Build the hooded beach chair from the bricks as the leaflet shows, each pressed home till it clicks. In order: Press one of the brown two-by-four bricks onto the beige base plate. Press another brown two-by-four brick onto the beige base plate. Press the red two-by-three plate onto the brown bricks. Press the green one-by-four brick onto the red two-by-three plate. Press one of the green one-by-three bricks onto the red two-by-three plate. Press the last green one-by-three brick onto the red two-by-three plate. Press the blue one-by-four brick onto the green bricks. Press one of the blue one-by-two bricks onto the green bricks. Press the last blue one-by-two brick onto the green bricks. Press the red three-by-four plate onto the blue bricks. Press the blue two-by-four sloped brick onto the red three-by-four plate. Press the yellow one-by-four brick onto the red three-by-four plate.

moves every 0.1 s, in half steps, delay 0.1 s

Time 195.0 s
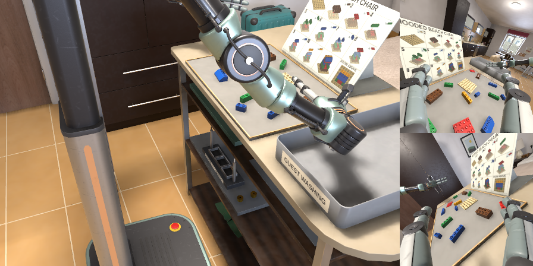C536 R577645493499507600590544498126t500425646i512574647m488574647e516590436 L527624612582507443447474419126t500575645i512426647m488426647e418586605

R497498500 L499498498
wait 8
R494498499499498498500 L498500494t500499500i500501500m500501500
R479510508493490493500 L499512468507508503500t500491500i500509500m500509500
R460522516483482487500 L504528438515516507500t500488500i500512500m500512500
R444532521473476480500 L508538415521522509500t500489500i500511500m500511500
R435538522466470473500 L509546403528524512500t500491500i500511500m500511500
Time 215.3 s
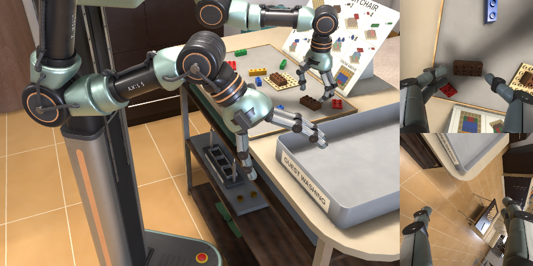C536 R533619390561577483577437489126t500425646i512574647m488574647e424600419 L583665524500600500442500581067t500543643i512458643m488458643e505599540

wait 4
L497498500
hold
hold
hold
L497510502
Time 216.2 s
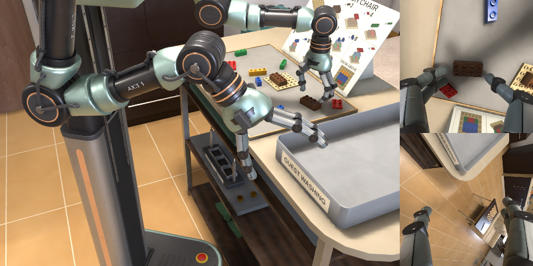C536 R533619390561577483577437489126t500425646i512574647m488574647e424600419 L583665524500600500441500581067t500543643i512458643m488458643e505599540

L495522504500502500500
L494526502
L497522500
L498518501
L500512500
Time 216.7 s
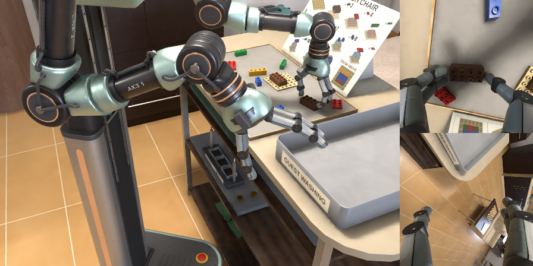C536 R533619391561577483577437489126t500425646i512574647m488574647e424600419 L582670524500600500442500582067t500543643i512458643m488458643e505599539

L497506500
hold
hold
L498498501
hold
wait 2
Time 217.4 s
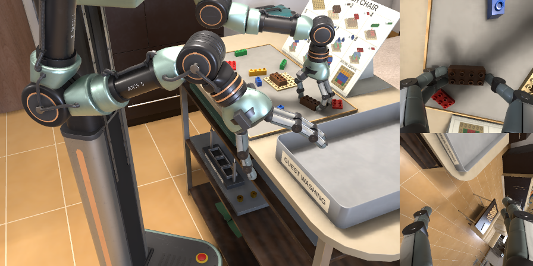C536 R533619390561577483577437489126t500425646i512574647m488574647e424600419 L582672524500600500442500582067t500543643i512458643m488458643e505599539

L498500501
hold
L498498501
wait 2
Lt500495495i500509489m500509489
Lt500490489i500511488m500511488
Lt500490492i500500501m500500501
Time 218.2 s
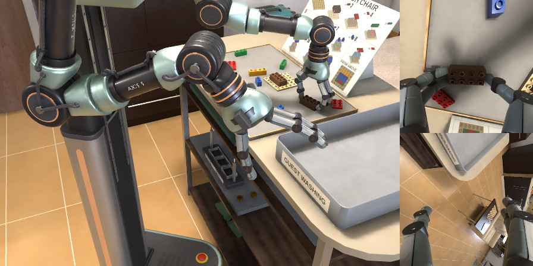C536 R533619390561577483577437489126t500425646i512574647m488574647e424600419 L582673524500600500442500582061t500541640i512463638m488463639e505599539

Lt500490499i500499506m500499506
Lt500491504i500504506m500503506
Li500512500m500512500
L497492500t500493501i500512498m500512498
L497482500t500491498i500511497m500511497
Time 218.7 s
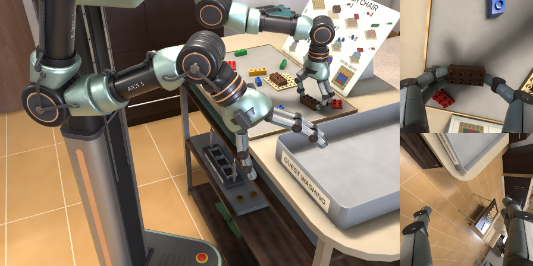C536 R533619390561577483577437489126t500425646i512574647m488574647e424600419 L582672524500600500442500582059t500539640i512462641m488462642e505599539

L496470508t500489496i500508497m500508497
L492460523500502500500t500488496i500507498m500507498
L485460548500504500500
L474474577500508500500
L468486597500512500500
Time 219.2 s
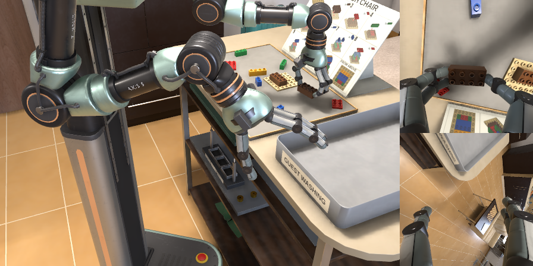C536 R533619390561577483577437489126t500425646i512574647m488574647e424600419 L580664532500600500444500583059t500539639i512463640m488463640e503599545

L467490602500514500500
L467492598500514500500
L472494584498514501500
L477496568500514500500
L482498554501512502500
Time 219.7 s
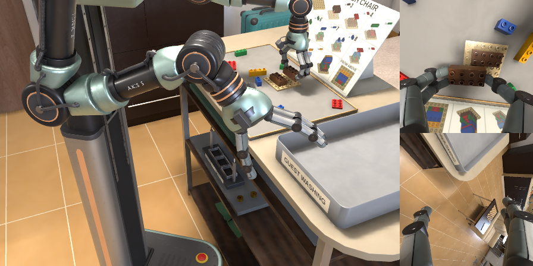C536 R533618391561577483577437489126t500425646i512574647m488574647e424600418 L572662558500600500455500590059t500539639i512463640m488463640e495591570

L486504535501508502500
L491510519
L493510507
Lt500490498
hold
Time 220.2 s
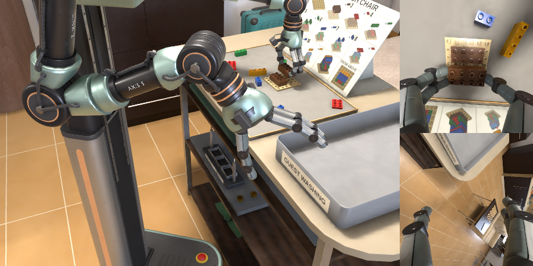C536 R533619391561577483577437489126t500425646i512574647m488574647e424600419 L570665565499600500460500592059t500539639i512463640m488463640e494587576

hold
hold
hold
hold
L498496497
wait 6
L500502500499502498500
L501506502498502497500
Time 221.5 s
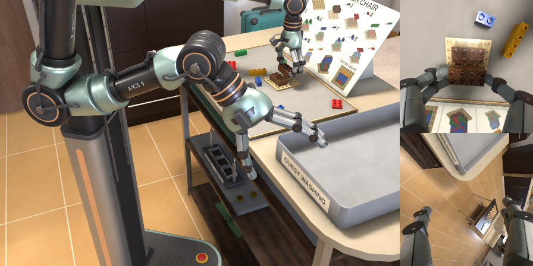C536 R533619391561577483577437489126t500425646i512574647m488574647e424600419 L570664565499600500460500592059t500539639i512463640m488463640e493587576

L501510502
L498514501
L496516498
L495516496
L496512498
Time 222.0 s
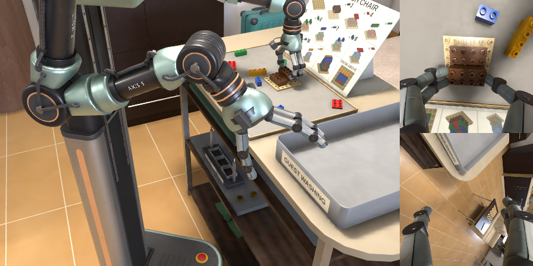C536 R533619391561577483577437489126t500425646i512574647m488574647e424600419 L570668565501600499461501592059t500539639i512463640m488463640e494588575

L497508500
L497504500
L497502500
L497504500
L497508500
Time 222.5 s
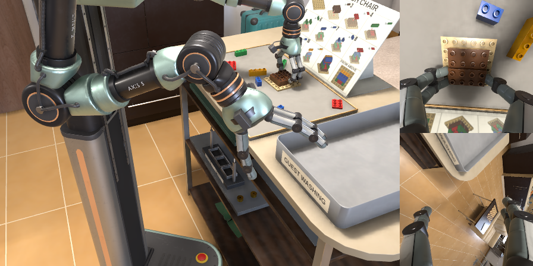C536 R533619391561577483577437489126t500425646i512574647m488574647e424600419 L570671565501600499461501592059t500539639i512463640m488463640e494589573

hold
hold
L497500500
L497498500
L497498500
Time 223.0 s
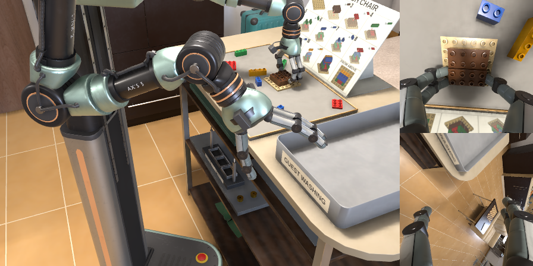C536 R533619391561577483577437489126t500425646i512574647m488574647e424600419 L570671565501600499461501592059t500539639i512463640m488464640e494589573

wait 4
L496498501
hold
hold
hold
L498500501t500495499i500504499m500504499
Lt500501500i500501500m500501500
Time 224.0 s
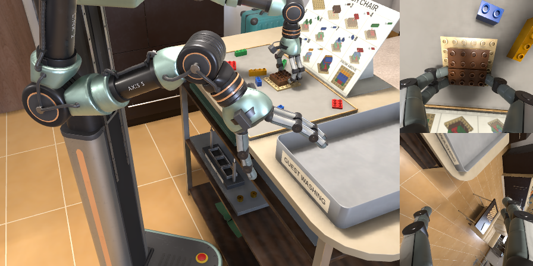C536 R533619391561577483577437489126t500425646i512574647m488574647e424600419 L570671565501600499461501592059t500539639i512463640m488463640e493589573

Lt500502502i500499502m500499502
Lt500502504i500498504m500498504
Lt500501503
Li500500502m500500502
hold
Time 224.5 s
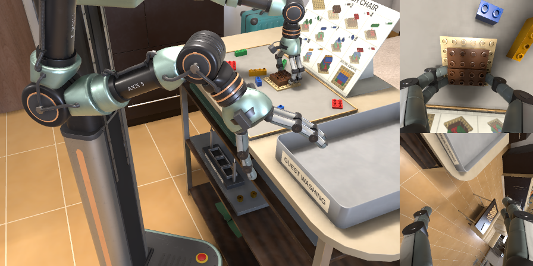C536 R533619391561577483577437489126t500425646i512574647m488574647e424600419 L570671565501600499461501592063t500541642i512460643m488461644e494589573

hold
L497490500
L497470500
L499464498
L496478498
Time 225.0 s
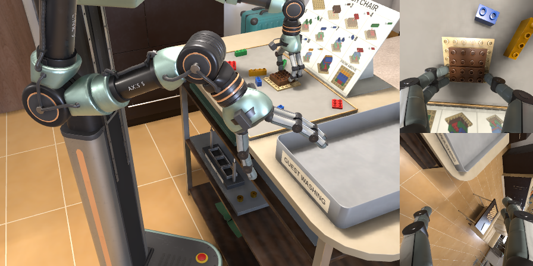C536 R533619391561577483577437489126t500425646i512574647m488574647e424600419 L570667565501600500461501592064t500542643i512461643m488461644e493588575

Li500499500m500499500
L499498498t500501500i500498500m500498500
hold
Lt500496495i500506489m500506489
L495500496501500502500t500489488i500511487m500510487
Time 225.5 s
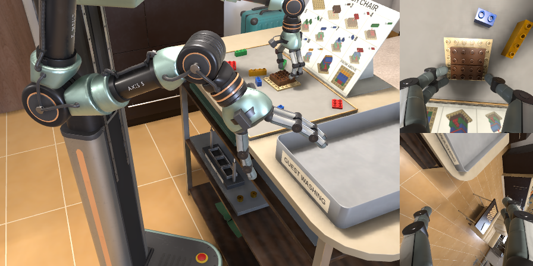C536 R533619391561577483577437489126t500425646i512574647m488574647e424600419 L570666565501600499461501592065t500542643i512460643m488460644e493587576

L493508497t500489488i500510489m500510489
L496516498t500492491i500509495m500509495
L497518500t500496496i500502498m500502498
L499514498i500504499m500504499
L496512498t500501505i500501500
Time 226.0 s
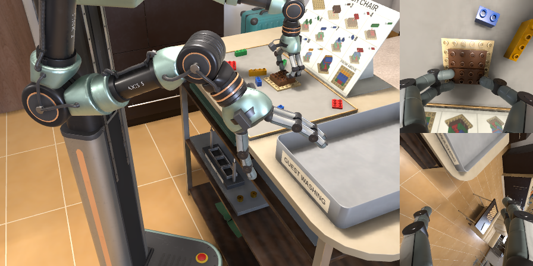C536 R533618391561577483577437489126t500425646i512574647m488574647e424600419 L569669565500600500461500592041t500531630i512473630m488473630e493589574

L496514498t500501507i500504499m500504499
L497518500t500497506i500505499m500505499
L499522498t500496503m500504499
L499526496t500495501i500507499m500507499
L499530496t500494497
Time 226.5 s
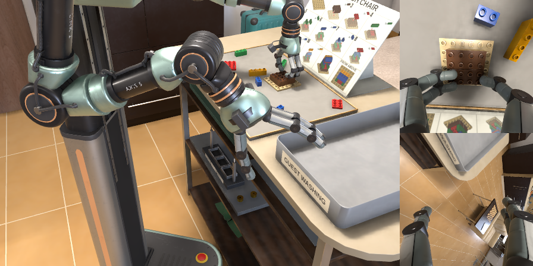C536 R532618390561577483577437489126t500425646i512574647m488574647e424600419 L569670565500600501461499592036t500531633i512478628m488478628e494589573

L500532493t500494497i500505500m500505500
L500528493496498501500t500494496i500504501m500504501
L499512496t500495499i500502503m500502503
L498486497t500496499i500500503m500500503
L498474497t500494498i500500502m500500502
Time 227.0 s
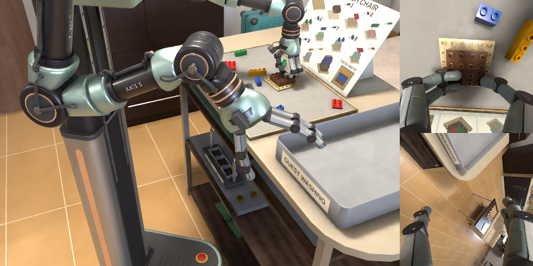C536 R532619390561577483577437489126t500425646i512574647m488574647e424600419 L569670565500600500460500592030t500531630i512484628m488484628e494590572

L499478498t500493498i500495501m500495501
Lt500498501i500491502m500491502
Lt500500502
hold
hold
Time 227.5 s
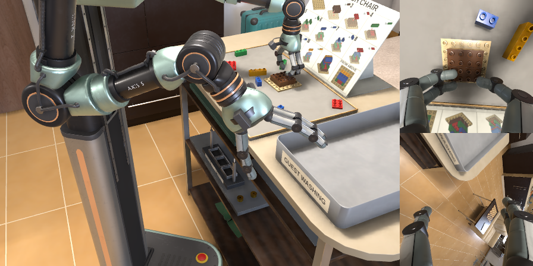C536 R533618390561577483577437489126t500425646i512574647m488574647e424600419 L569667564500600500460500592032t500525629i512477630m488477631e493588575

L502488496500494500500
L508478487500486500500t500501500i500499500m500499500
L529482465500476500500
L549490438500466500500
L565494419500456500500
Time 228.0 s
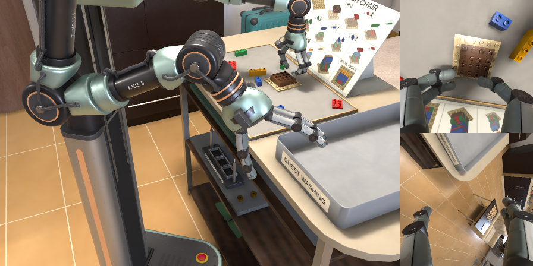C536 R533618391561577483577437489126t500425646i512574647m488574647e424600419 L574664559500600500448500585035t500527630i512475631m488475631e496589572

L577494408502450499500
L576494406502450499500
L570494413500450500500
L560492425500450500500
L552494435502452499500
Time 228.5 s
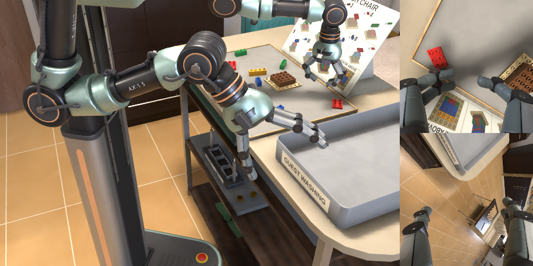C536 R533619390561577483577437489126t500425646i512574647m488574647e424600419 L594663535499600500415500552035t500527630i512475631m488475631e514594547

L541498448502460499500
L534500458499468498500
L520506476499480498500
L508512487
hold
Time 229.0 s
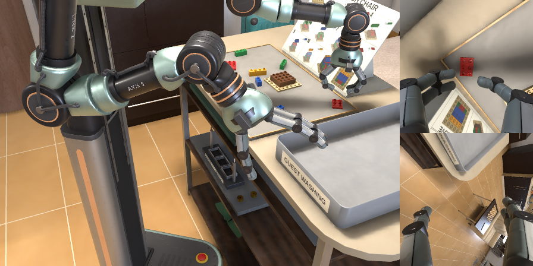C536 R533619390561577483577437489126t500425646i512574647m488574647e424600419 L604664524499600500403500525035t500527630i512475631m488475631e526589534

L498500501
hold
hold
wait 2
L497512500
L497528500
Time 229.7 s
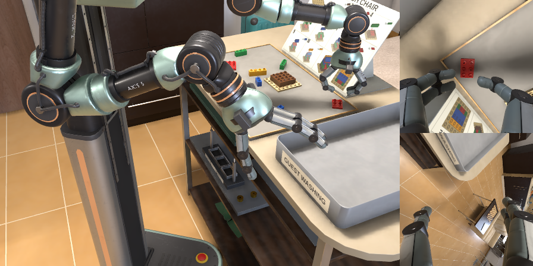C536 R533619390561577483577437489126t500425646i512574647m488574647e424600419 L604665524500600500403500525035t500527630i512475631m488475631e527589533

L497534500
L497534500
L499528498
L497520500
L500510500
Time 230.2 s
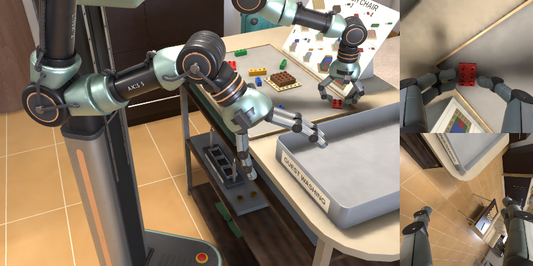C536 R533619390561577483577437489126t500425646i512574647m488574647e424600419 L604674524500600500403500525035t500527630i512475631m488475631e530586531

L497504500
L497500500
hold
hold
Lt500495500i500504500m500504500
Lt500494500i500510500m500510500
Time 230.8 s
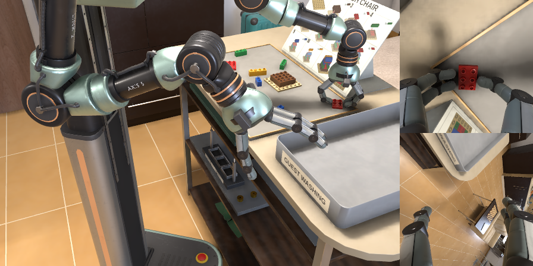C536 R533619391561577483577437489126t500425646i512574647m488574647e424600419 L604676524500600500403500525035t500527630i512475631m488475631e531585530

Li500505500m500505500
Lt500497500i500505500m500505500
Lt500500499i500501499m500501499
Lt500497497i500503498m500503498
Lt500495496i500506497m500506497
Lt500493496
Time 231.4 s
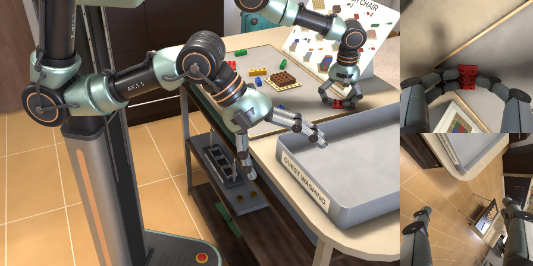C536 R533619390561577483577437489126t500425646i512574647m488574647e424600419 L604676524500600500403500525025t500523630i512481631m488481631e531585530

L497496500t500492497i500507498m500507498
L497486500
L497476502t500491496
L488464511500504500500i500507497m500507497
L473458524500512500500
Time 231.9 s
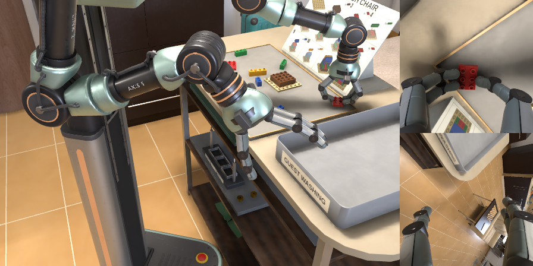C536 R533619390561577483577437489126t500425646i512574647m488574647e424600419 L604673524500600500403500525025t500523630i512481631m488481631e530587531

L448468547500522500500
L429484566500532500500
L417490580500544500500
L412490583500550500500
L416492578500552500500
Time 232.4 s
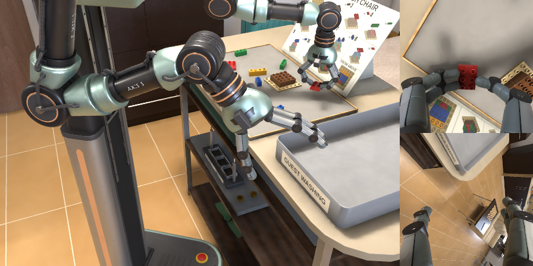C536 R533619391561577483577437489126t500425646i512574647m488574647e424600419 L587667540501600500415500552025t500523630i512481631m488481631e511595547

L420492574500552500500
L431492565500550503500
L441494555500548503500
L453496544500542500500
L463500534500534500500
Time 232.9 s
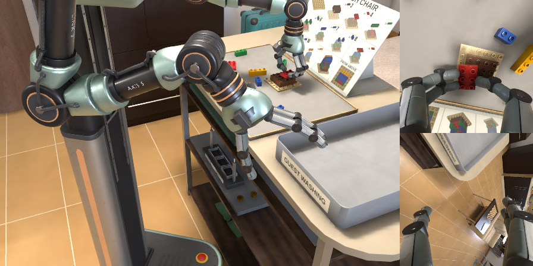C536 R533619391561577483577437489126t500425646i512574647m488574647e424600418 L568665558500600500448500586025t500523630i512481631m488481631e493591571

L475506520500520500500
L487510509500508500500
L495508504
hold
L499498498
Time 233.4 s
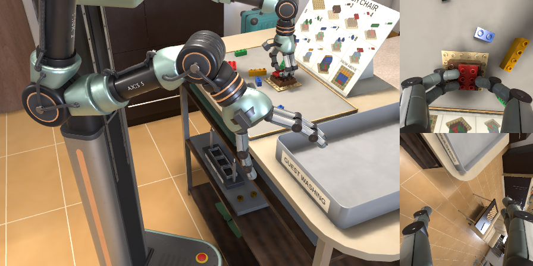C536 R533619391561577483577437489126t500425646i512574647m488574647e424600419 L564667562500600500460500592025t500523630i512481631m488481631e488588577

hold
hold
hold
hold
L499496498
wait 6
L501500494
L500502490
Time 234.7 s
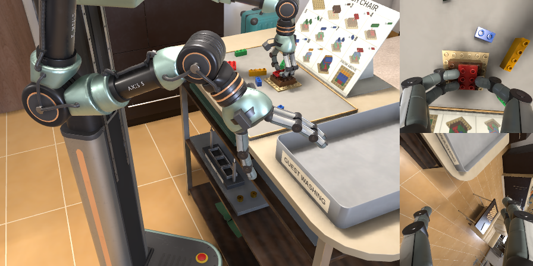C536 R533619391561577483577437489126t500425646i512574647m488574647e424600419 L564667562500600500460500592025t500523630i512481631m488481631e489588577

L499504491
L499504496
L499504498
L497504500
L497506500
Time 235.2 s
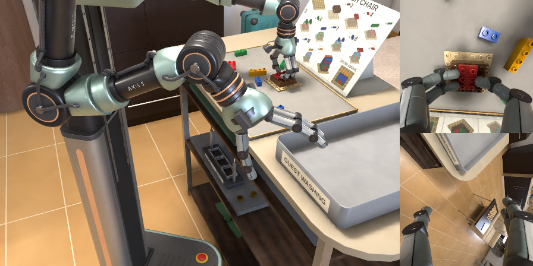C536 R533619391561577483577437489126t500425646i512574647m488574647e424600419 L564669561500600500460500592025t500523630i512481631m488481631e489589575

R497498500 L497512500
L497516500
L497520500
L497526500
L497528500
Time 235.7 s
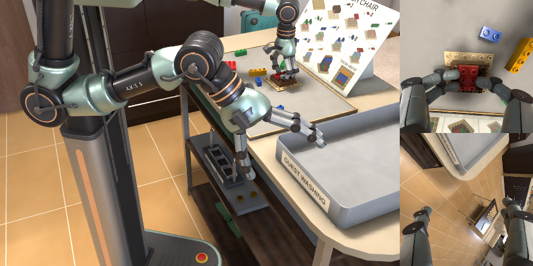C536 R532618390561577483577437489126t500425646i512574647m488574647e424600419 L565669560501600500460500592026t500524628i512482629m488482629e489590574

L496528501
L496526501
L497516502
L496506501
L496504501
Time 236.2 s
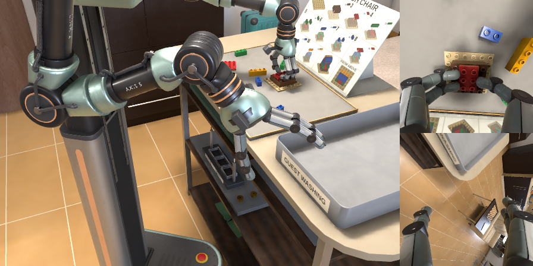C536 R532619390561577483577437489126t500425646i512574647m488574647e424600419 L565669560501600500460500592026t500525628i512482629m488482629e489590573

L496506501
hold
hold
L497502500
L496496501
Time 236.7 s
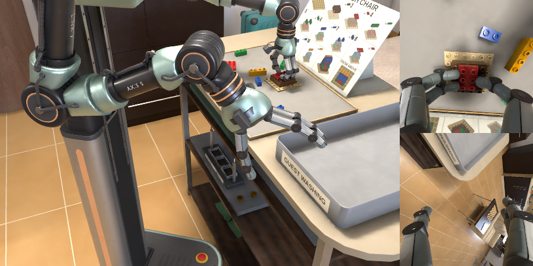C536 R532618390561577483577437489126t500425646i512574647m488574647e424600419 L565669560500600500460500592025t500524629i512481630m488482630e489589574

L496496501500502500500
hold
L497498500500500500500t500492496i500508496m500508496
L497500500
hold
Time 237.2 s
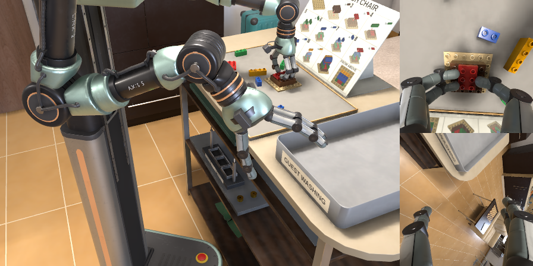C536 R533618391561577483577437489126t500425646i512574647m488574647e424600419 L564669561500600500460500592025t500523630i512481631m488481631e489589575

L494500499
L496500498
hold
L499500498
L500500500
L498500501
